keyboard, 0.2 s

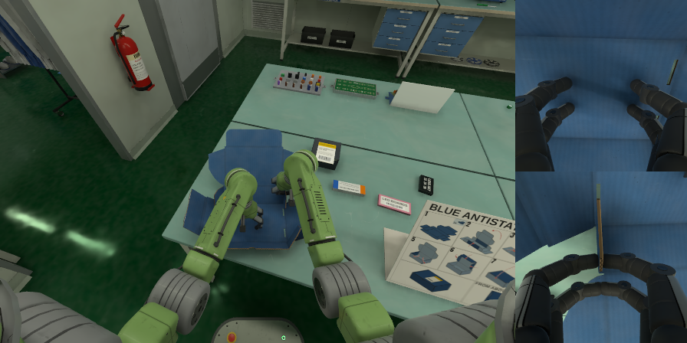R 103 714 479, -7 94 32, -100 -7 -2, 0, tips 19 -8 131, 18 6 131, -18 5 129, -18 -6 129. L -47 768 366, 1 100 1, -100 1 1, 70, tips 18 43 145, 18 -43 145, -18 -43 145, -18 43 145. Base. Head 0 52. Camera 1614, 0 78 62, 100 0 0

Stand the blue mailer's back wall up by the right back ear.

R> f3 s22 i4 L> z2
